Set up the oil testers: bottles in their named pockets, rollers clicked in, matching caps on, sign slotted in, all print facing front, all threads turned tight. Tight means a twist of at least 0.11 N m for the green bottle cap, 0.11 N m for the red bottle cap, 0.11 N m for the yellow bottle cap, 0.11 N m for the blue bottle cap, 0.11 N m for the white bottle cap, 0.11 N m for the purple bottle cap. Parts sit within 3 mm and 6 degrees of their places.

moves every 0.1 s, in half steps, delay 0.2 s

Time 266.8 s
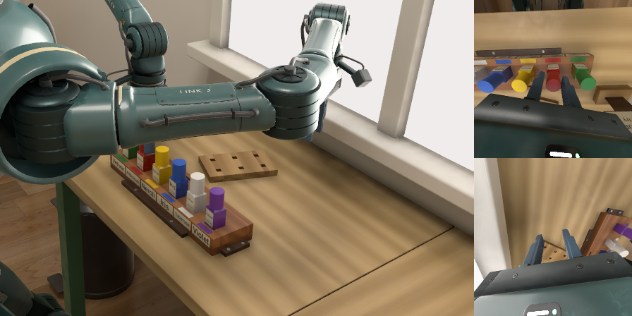C530 R544638521500600500452500412038e523591448 L465656529499600500450500587033e421569581

L500500500502382501500
L500500500500382500500
L500500500500390500467
L500500500499428502500e502482486
L500500500499470502500
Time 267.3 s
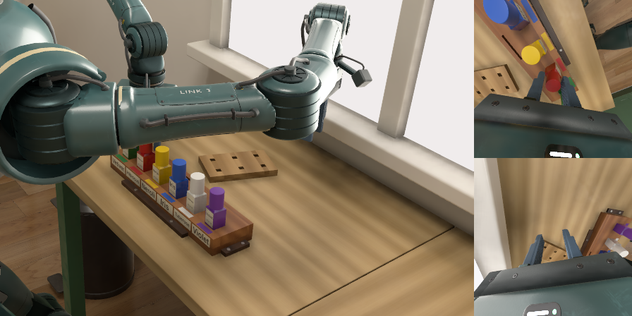C530 R544638521500600500452500412038e523591448 L465656529500600500400500500033e422563577

hold
L500500500500508500500
L500500500500548500500
L500500500500590500500
L498500499498614499500
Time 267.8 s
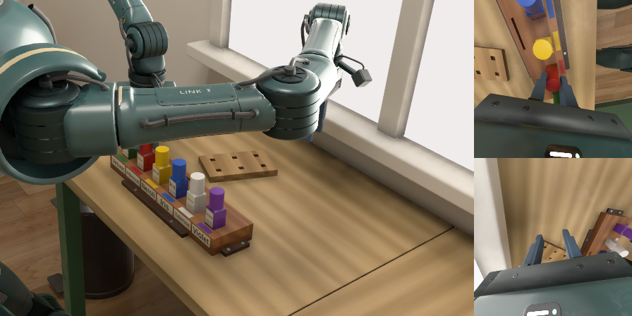C530 R544638521500600500452500412038e523591448 L465656529499600500401499483025e422561576

L499500497498618499500
L501500498498620499500
L501500498498620499500e499518513
L501500498498618499500
L501500498498616499500
